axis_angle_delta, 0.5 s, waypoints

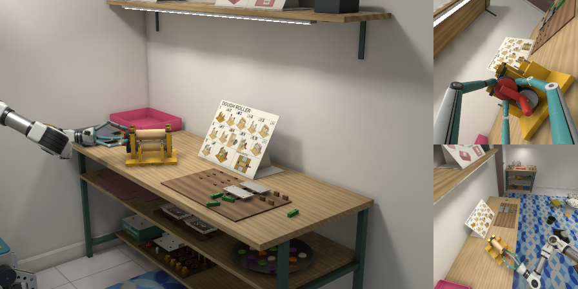R 667 -356 928, 83 -56 1, 2 1 -100, 50, tips 0 -30 199, 26 16 199, -28 16 198. Base. Camera -560 -2626 1663, 59 75 -29, 79 -62 -1

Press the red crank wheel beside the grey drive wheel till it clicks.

position: 0.0 0.0 0.0; rotation: -0.28 -0.55 -0.79 0.2; gripper: 7.2; thumb: 0.0 -1.1 0.0; index: 1.0 0.5 0.1; middle: -1.1 0.6 0.1
base: 0.0 0.0 0.0
